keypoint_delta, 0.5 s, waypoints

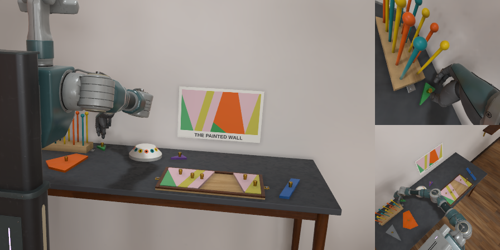R -390 499 1835, 0 100 1, -51 -1 86, 26, tips 15 26 125, 21 68 125, 4 66 125, -9 33 67, -20 34 61. Base. Camera 569, 1 23 97, 100 -4 0

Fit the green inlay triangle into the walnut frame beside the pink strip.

R499540496503501499498500507t500499501i500500500m500500500r500499501l501500500 B500500500
